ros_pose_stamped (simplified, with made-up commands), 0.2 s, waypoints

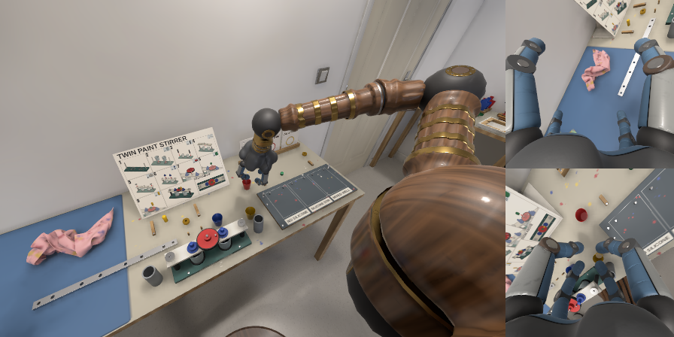R 590 -310 210, 30 -4 -95, -95 0 -30, 39, tips 0 -29 179, 29 0 178, 0 29 179, -29 0 179. L 556 536 310, 66 -53 -54, -56 -82 12, 195, tips 0 110 179, 110 0 179, 0 -110 179, -110 0 179. Base. Camera 107 -39 753, 64 -35 -68, -48 -88 0
right_pose: {position: {x: 0.5899, y: -0.3104, z: 0.2100}, orientation: {x: -0.695, y: 0.702, z: -0.120, w: 0.096}}
right_gripper: {position: 0.0388}
right_thumb: {thumb_x: 0.0000, thumb_y: -0.0293, thumb_z: 0.1788}
right_index: {index_x: 0.0289, index_y: 0.0001, index_z: 0.1784}
right_middle: {middle_x: -0.0003, middle_y: 0.0291, middle_z: 0.1787}
right_ring: {ring_x: -0.0291, ring_y: 0.0003, ring_z: 0.1786}
left_pose: {position: {x: 0.5557, y: 0.5364, z: 0.3099}, orientation: {x: 0.845, y: -0.233, z: 0.441, w: 0.193}}
left_gripper: {position: 0.1954}
left_thumb: {thumb_x: 0.0000, thumb_y: 0.1098, thumb_z: 0.1788}
left_index: {index_x: 0.1098, index_y: 0.0000, index_z: 0.1788}
left_middle: {middle_x: 0.0000, middle_y: -0.1097, middle_z: 0.1788}
left_ring: {ring_x: -0.1098, ring_y: 0.0000, ring_z: 0.1788}
base: {forward: 0.0000, left: 0.0000, turn_left: 0.000}

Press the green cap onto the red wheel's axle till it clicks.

right_pose: {position: {x: 0.6116, y: -0.3578, z: 0.2045}, orientation: {x: -0.646, y: 0.747, z: -0.117, w: 0.103}}
right_gripper: {position: 0.0390}
right_thumb: {thumb_x: 0.0000, thumb_y: -0.0294, thumb_z: 0.1788}
right_index: {index_x: 0.0291, index_y: 0.0002, index_z: 0.1784}
right_middle: {middle_x: -0.0003, middle_y: 0.0292, middle_z: 0.1787}
right_ring: {ring_x: -0.0290, ring_y: 0.0004, ring_z: 0.1786}
left_pose: {position: {x: 0.5557, y: 0.5361, z: 0.3100}, orientation: {x: 0.845, y: -0.233, z: 0.441, w: 0.193}}
left_index: {index_x: 0.1099, index_y: 0.0000, index_z: 0.1788}
left_middle: {middle_x: 0.0000, middle_y: -0.1099, middle_z: 0.1788}
left_ring: {ring_x: -0.1099, ring_y: 0.0000, ring_z: 0.1788}
